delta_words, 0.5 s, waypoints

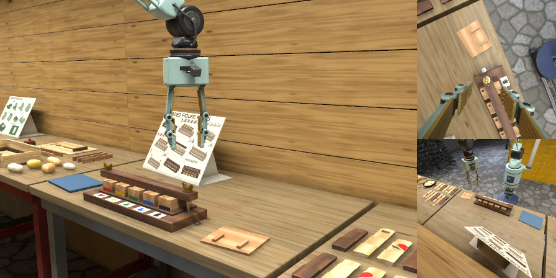R -65 211 1186, 0 100 0, -96 0 -30, 72. Base. Camera 1306, 0 17 98, 100 1 0

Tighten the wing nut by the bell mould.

done
